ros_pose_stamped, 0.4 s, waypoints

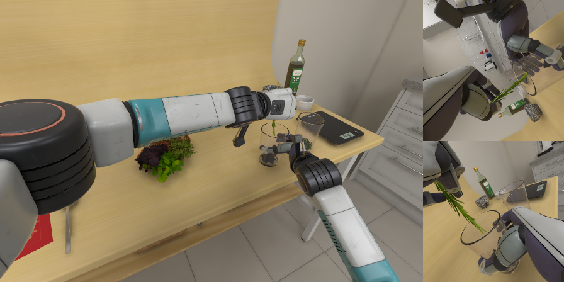R 506 -439 81, 90 24 -38, 26 -97 0, 73, tips 15 5 122, 20 95 121, 4 90 123, -13 89 119, -28 89 104. L 519 -433 204, 77 -54 -32, 57 82 0, 8, tips 15 -36 122, 23 -61 123, 6 -59 123, -8 -29 69, -17 -31 61. Camera 126 -38 468, 72 -35 -59, -43 -90 0
right_pose: {position: {x: 0.5061, y: -0.4390, z: 0.0811}, orientation: {x: -0.822, y: -0.107, z: -0.554, w: 0.073}}
right_gripper: {position: 0.0733}
right_thumb: {thumb_x: 0.0145, thumb_y: 0.0045, thumb_z: 0.1220}
right_index: {index_x: 0.0202, index_y: 0.0953, index_z: 0.1212}
right_middle: {middle_x: 0.0041, middle_y: 0.0903, middle_z: 0.1226}
right_ring: {ring_x: -0.0127, ring_y: 0.0892, ring_z: 0.1193}
right_little: {little_x: -0.0280, little_y: 0.0892, little_z: 0.1042}
left_pose: {position: {x: 0.5191, y: -0.4331, z: 0.2039}, orientation: {x: 0.244, y: 0.776, z: -0.177, w: 0.554}}
left_gripper: {position: 0.0084}
left_thumb: {thumb_x: 0.0150, thumb_y: -0.0365, thumb_z: 0.1217}
left_index: {index_x: 0.0234, index_y: -0.0612, index_z: 0.1226}
left_middle: {middle_x: 0.0059, middle_y: -0.0585, middle_z: 0.1228}
left_ring: {ring_x: -0.0079, ring_y: -0.0294, ring_z: 0.0687}
left_little: {little_x: -0.0168, little_y: -0.0312, little_z: 0.0608}

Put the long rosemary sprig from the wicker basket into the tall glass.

right_pose: {position: {x: 0.5066, y: -0.4386, z: 0.0816}, orientation: {x: -0.822, y: -0.108, z: -0.554, w: 0.073}}
right_gripper: {position: 0.0585}
right_thumb: {thumb_x: 0.0152, thumb_y: 0.0224, thumb_z: 0.1205}
right_index: {index_x: 0.0201, index_y: 0.0894, index_z: 0.1223}
right_middle: {middle_x: 0.0039, middle_y: 0.0840, middle_z: 0.1230}
right_ring: {ring_x: -0.0124, ring_y: 0.0872, ring_z: 0.1195}
right_little: {little_x: -0.0279, little_y: 0.0894, little_z: 0.1046}
left_pose: {position: {x: 0.5147, y: -0.4349, z: 0.1550}, orientation: {x: 0.243, y: 0.776, z: -0.177, w: 0.555}}
left_gripper: {position: 0.0000}
left_thumb: {thumb_x: 0.0148, thumb_y: -0.0410, thumb_z: 0.1203}
left_index: {index_x: 0.0232, index_y: -0.0604, index_z: 0.1224}
left_middle: {middle_x: 0.0057, middle_y: -0.0545, middle_z: 0.1211}
left_ring: {ring_x: -0.0082, ring_y: -0.0291, ring_z: 0.0682}
left_little: {little_x: -0.0160, little_y: -0.0315, little_z: 0.0614}
